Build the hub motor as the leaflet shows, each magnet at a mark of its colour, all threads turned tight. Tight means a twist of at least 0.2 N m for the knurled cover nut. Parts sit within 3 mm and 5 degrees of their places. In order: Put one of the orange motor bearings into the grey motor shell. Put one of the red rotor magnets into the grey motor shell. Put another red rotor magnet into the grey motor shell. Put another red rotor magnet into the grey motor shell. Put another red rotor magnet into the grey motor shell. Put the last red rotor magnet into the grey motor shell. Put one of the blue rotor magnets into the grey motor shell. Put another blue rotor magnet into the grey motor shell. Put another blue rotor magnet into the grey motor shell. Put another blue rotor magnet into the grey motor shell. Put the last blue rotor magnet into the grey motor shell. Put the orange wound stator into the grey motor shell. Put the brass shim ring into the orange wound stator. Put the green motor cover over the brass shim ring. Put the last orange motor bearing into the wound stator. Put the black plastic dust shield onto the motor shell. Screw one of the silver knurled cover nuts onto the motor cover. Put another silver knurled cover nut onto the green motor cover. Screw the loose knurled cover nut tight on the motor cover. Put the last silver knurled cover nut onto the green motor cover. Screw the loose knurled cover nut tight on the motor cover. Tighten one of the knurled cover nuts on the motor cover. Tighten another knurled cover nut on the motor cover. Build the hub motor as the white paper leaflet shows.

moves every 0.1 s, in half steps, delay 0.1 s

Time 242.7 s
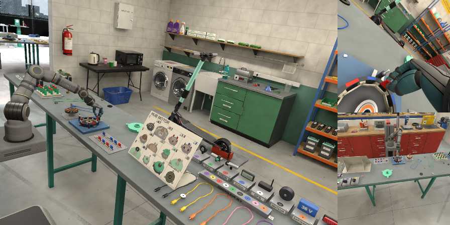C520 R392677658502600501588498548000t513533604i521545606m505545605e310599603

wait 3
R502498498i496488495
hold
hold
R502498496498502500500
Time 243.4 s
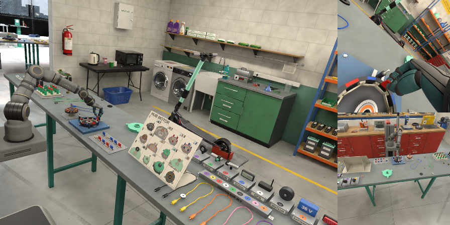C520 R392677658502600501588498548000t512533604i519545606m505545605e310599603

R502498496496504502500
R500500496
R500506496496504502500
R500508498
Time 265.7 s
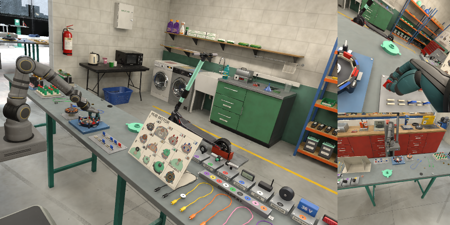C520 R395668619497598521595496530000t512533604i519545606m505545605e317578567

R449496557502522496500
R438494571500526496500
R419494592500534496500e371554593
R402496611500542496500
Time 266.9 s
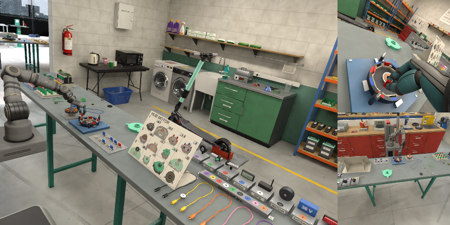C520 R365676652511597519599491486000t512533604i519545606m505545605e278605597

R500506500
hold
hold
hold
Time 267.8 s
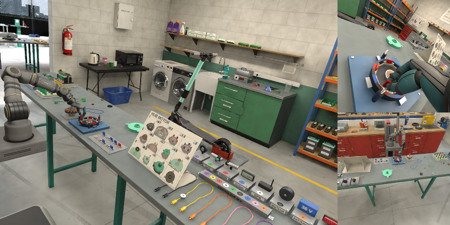C520 R365678652511597519599491486000t512533604i519545606m506545605e278605597

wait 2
R502502498500502502500
R504502498500504506500
R504506496502506508500
R504508498
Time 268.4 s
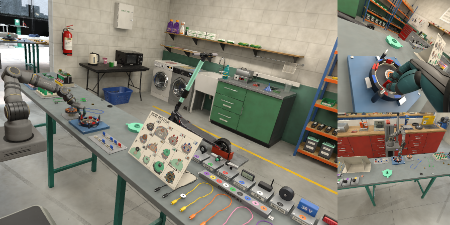C520 R365678652510598519599493485000t512533604i519545606m506545606e279605598

R502510498
R500510498t503520492m498490495
R500510498
R498510498
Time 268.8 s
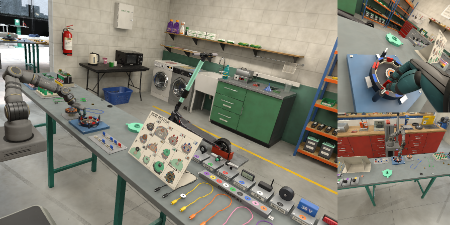C520 R365679652508598520598495483000t512533604i519545606m505545605e280605598

R500510500
R500510500
R500512500
R502514498
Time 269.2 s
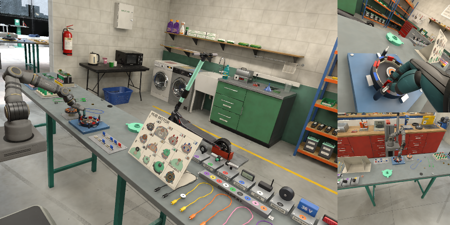C520 R365680652509598520598495483000t512533605i519545606m504545605e280605598

hold
R502498500
R500490500
hold
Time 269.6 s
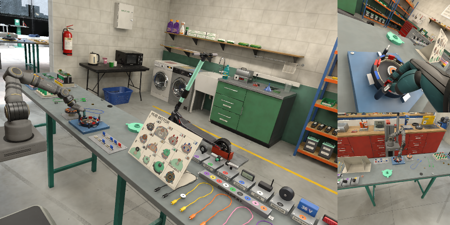C520 R365682652508598520598495483000t512533605i519545606m504545605e280606599

hold
hold
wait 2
R500502498
R500504498498500500500t502519492
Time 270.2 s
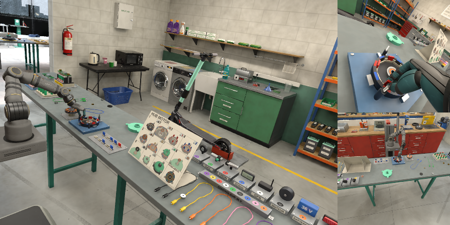C520 R365681652508598520598495483000t512533605i519545606m504545606e280606598

R500506498498498500500
R500508498
hold
hold
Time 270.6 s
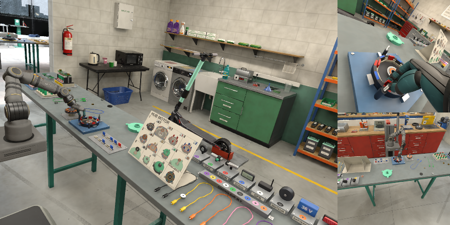C520 R365682652509598519599494484000t511533604i519545606m504546606e280606599

hold
hold
Rt501510497i500494498m501495498
Rt499500500i500499500m500499500
Rt500499500i500501500m500501500
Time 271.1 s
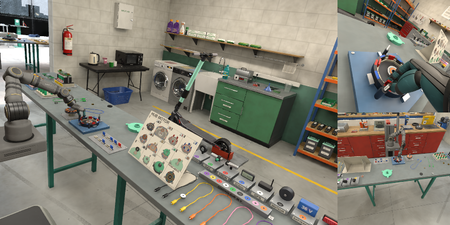C520 R365682652509598519599494484001t512532605i519545606m504546606e280606599

Rt500499500i499501500m499501500
Rt500498499i499502499m499502499
Rt500497499i499503499m499502499
Rt501494500i500507499m501506499
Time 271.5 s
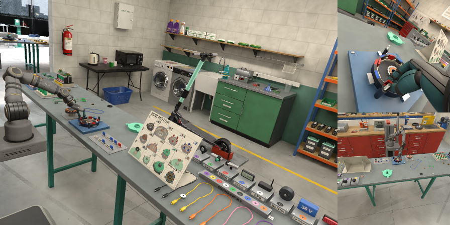C520 R365682652508598519599495484004t511531604i518548606m503548606e280606599

Rt501493501i501505500m502504500
Rt502492501
Ri501500500
R502484500t502496500
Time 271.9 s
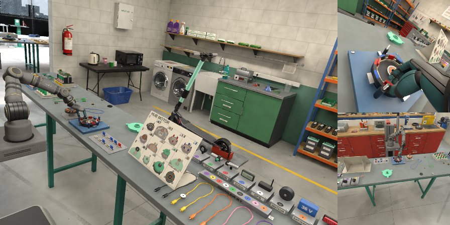C520 R365682652508598519599495484014t512526604i519553605m505552606e280606599

R502458500i501499500
R517434489500496500500
R540420470498488502500
R571432446496478502500t501501501
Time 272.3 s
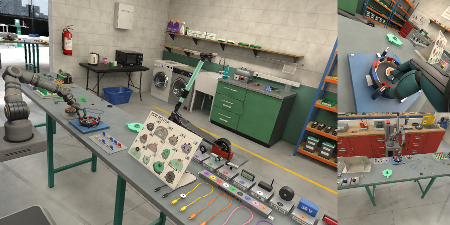C520 R365676652508598519599495485017t513523604i520552605m505553606e281602596

R600456421492468504500t500503500
R621480404492462504500
R632494395490458503500t499503500
R632500395492458502500
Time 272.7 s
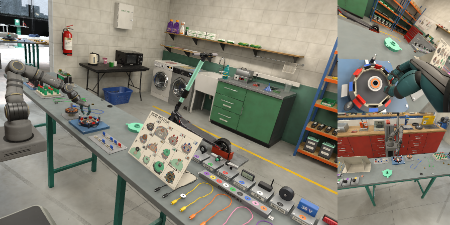C520 R379669641503599516600496501015t513525604i520552605m505553606e296589589

R627498398492458502500
R623496404492460500500e636462425
R619494406492460500500e620478432
R619492406494462498500e605492443
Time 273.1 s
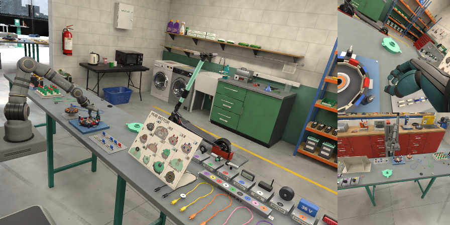C520 R398670626499599512597499523013t513527605i520552605m505553606e318582579

R621494404494462498500
R625496400494460496500
R630498397492458496500
R632498393492456496500
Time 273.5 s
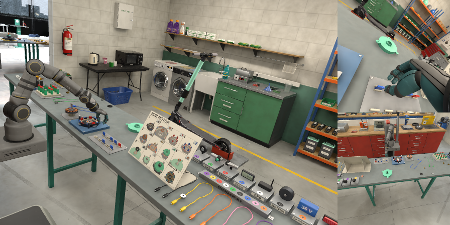C520 R415669612498600508591499541013t513527605i520552605m505553606e333583572

R634498391492454496500
R634500391492454496500
R628516396492458496500
R613540406492462496500
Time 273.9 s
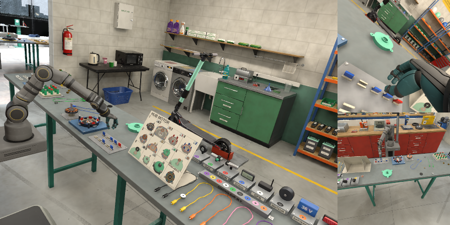C520 R435669596498600503579500561013t513527605i520552605m505553606e349591567

R586568428494472496500
R555592453496482498500
R527594475
R511582491
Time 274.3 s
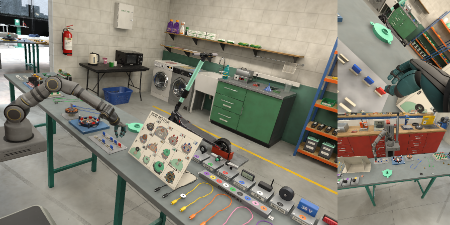C520 R448679586499600500569501572013t513527605i520552605m505553606e362602563

R504556496
R500532500
hold
hold
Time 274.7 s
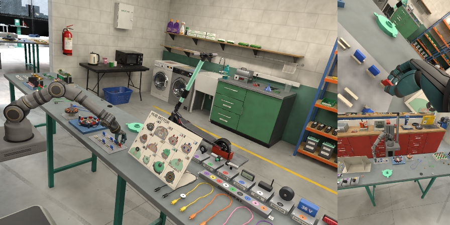C520 R449688585499600499568501573013t513527605i520552605m505553606e364605563

R500500500
hold
Rt500502500i500499500m501498500
Rt500506500i500495500m501494500
Ri500495500
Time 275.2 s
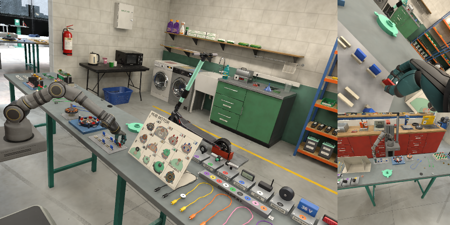C520 R449688585499600499569501573009t513529605i520551606m506550606e364605563

Rt500506500i500494500m500494500
Rt500506500i500494500m500494500
Rt500503499i499498499m499498499
R500496500t501511496i498496498m499495497
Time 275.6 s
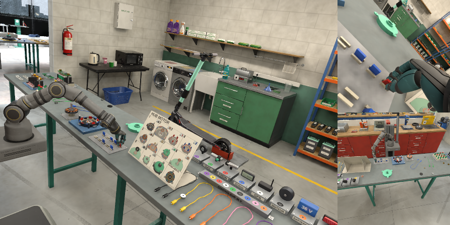C520 R449688585499600500569501573002t512531606i521546606m506546607e364605563

R500478500t502519492i498493496m499492495
R500450500t503522490i498490496m499490494
R496420504t503520491
R490400507500498500500t502520491i497489496m499489494
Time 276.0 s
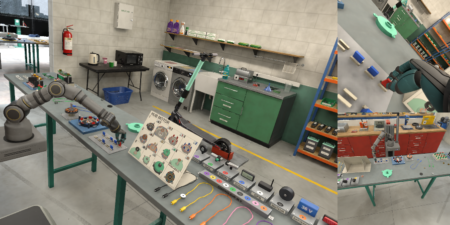C520 R449683585499600499568501573000t513534604i520546606m505546605e363603563

R467398522502496498500
R438412543502492498500
R407438563502488498500
R384466580502486498500
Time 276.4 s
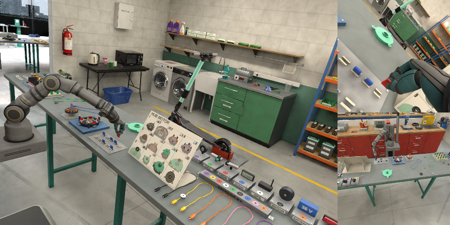C520 R442669590501600500566499575000t513534605i519546606m507546605e354594564

R371484589504484498500
R365496593504484498500
R363498593504484498500
R363500593502484498500
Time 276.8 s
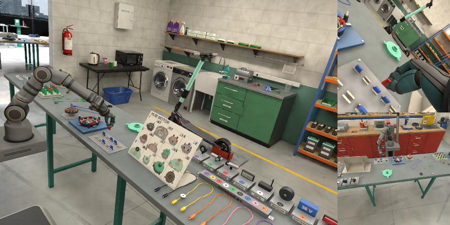C520 R423667603502600502560497580000t513534605i519546606m507546605e341585564

R363500595502482498500
R363500595502482498500
R363502593504482500500
R363500593504484500500
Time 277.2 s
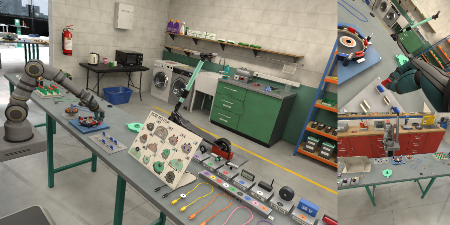C520 R402667617503600504553495585000t513534605i519546606m507546605e330580563

R363502593504484500500
R365502593504484498500
R380516582504486498500
R402534567504488498500
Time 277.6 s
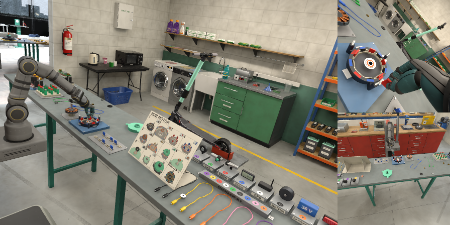C520 R382668631504600506546493589000t513534605i519546606m507546605e322578562

R434552547
R463562526502494500500
R483554511
hold
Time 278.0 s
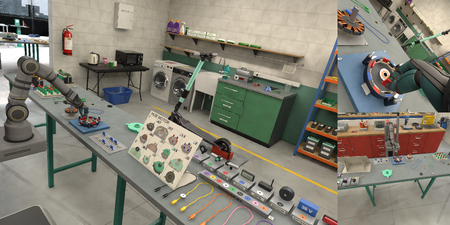C520 R373676637504600508542491590000t513534605i519546606m507546605e325579565

R500516500
hold
hold
hold
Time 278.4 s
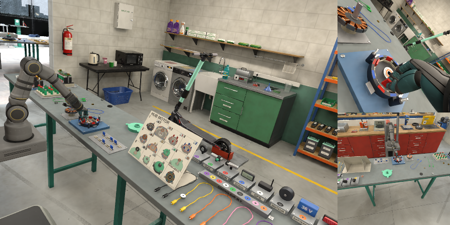C520 R373678637504600508542491590000t513534605i519546606m507546605e326579566

hold
R502500502498502504500
R502502502496504508500
R502506502494504508500
R502508500
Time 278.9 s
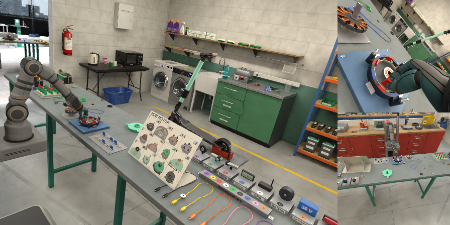C520 R373678637502600507543493590000t513534605i519546606m507546605e327579566

R502508500
R502508500
R500510498
R500510496
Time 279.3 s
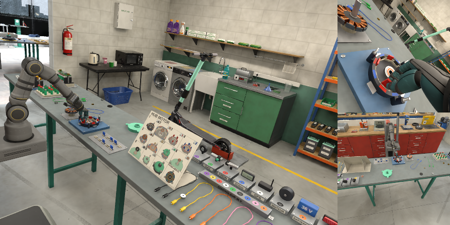C520 R373679637500600505544495590000t513534605i519546606m507546605e327580567

R500512496
R500510498
R500510500
R500510500
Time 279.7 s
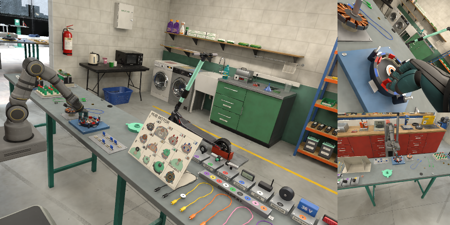C520 R373681637500600505544495590000t513534605i519546606m507546605e329580567

hold
hold
hold
hold
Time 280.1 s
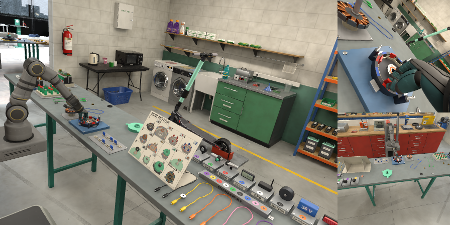C520 R373682637500600505544495590000t513534605i519546606m507546605e329581568

R502500500
hold
Rt502518492i499491496
Rt501508497i500496498m499495498
Rt500499500i500501500m500501500
hold
